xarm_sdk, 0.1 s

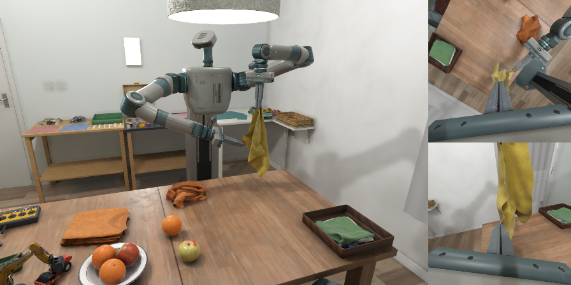R 469 67 249, 12 93 -36, 94 -22 -26, 2. L 535 128 470, 0 0 -100, -72 -69 0, 2. Base. Camera 1727 -478 712, -91 28 -32, 30 96 0
right.set_servo_cartesian([468.8, 66.5, 249.3, -144.0, -63.9, 43.7])
right.set_gripper_position(11)
left.set_servo_cartesian([535.1, 127.7, 470.4, -179.9, 0.0, -46.4])
left.set_gripper_position(14)
base.move(0.0, 0.0, 0.0)

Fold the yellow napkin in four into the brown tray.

right.set_servo_cartesian([471.1, 43.4, 254.7, -157.1, -61.7, 59.1])
right.set_gripper_position(0)
left.set_servo_cartesian([532.4, 133.1, 465.0, -179.9, 0.1, -36.9])
left.set_gripper_position(0)
base.move(0.1, 0.0, 0.0)
